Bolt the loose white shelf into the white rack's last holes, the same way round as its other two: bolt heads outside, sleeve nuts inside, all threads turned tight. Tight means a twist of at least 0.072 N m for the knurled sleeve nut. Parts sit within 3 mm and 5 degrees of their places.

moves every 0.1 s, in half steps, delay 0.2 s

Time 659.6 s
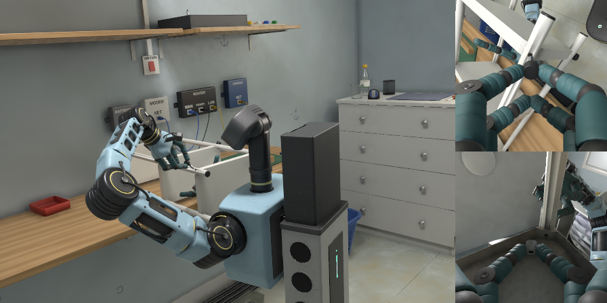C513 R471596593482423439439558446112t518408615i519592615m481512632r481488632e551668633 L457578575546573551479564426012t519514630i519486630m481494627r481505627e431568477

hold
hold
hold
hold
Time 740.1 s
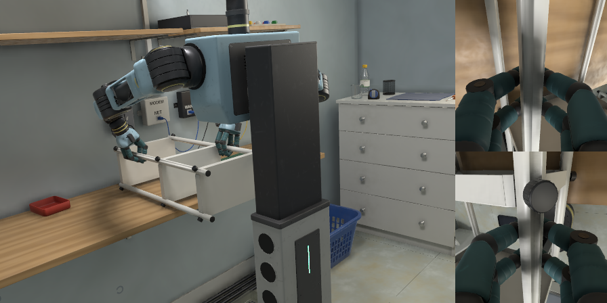C513 R490592656471592474569539561000t518498630i519507631m481503630r481494629e581537655 L408592655533590528568457559000t518504630i519495631m481496630r481505630e413526568

R508484494 L505484488
R511476491502498499500 L509474482500498500500
R514468491503496497500 L512466474502494499500t500471478r500461464
R516462492505492496500m500460462r500537467 L518460465502490499500
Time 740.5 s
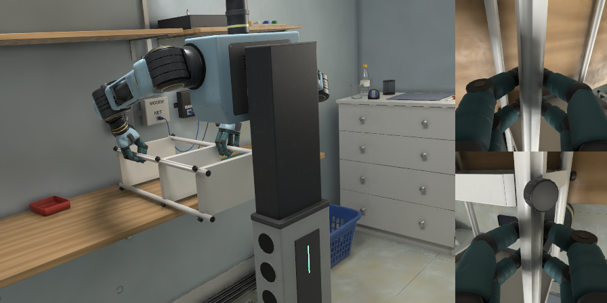C513 R490592656471592474569539561000t518497630i519506631m481504630r481495629e582536655 L408592655533590528568457560000t518503630i519495631m481496630r481504630e411525566

R519464495508488494500 L520460452502486499500e456484437
R517464499509482492500 L520462439502482499500e454484429
R512472505512478490500 L519472432502476499500m500541462e457486422
R506480513514474486500 L517480426500472497500e461490418
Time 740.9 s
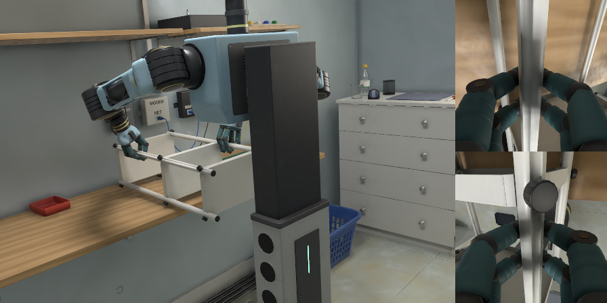C513 R493588656474593475567536565000t518497630i519506631m481504630r481496629e583534656 L410588650531590531565456563000t518503630i519495631m481496630r481504630e404524556

R500488518517470483500 L516486425500468497500e467492416
R492492525520466484500 L516488422500464497500e471490415
R484492531523462484500 L517490419503460497500e476488414
R478492536524458485500t500530478m500459461 L518490418503458497500t500471479i500542460e481488414
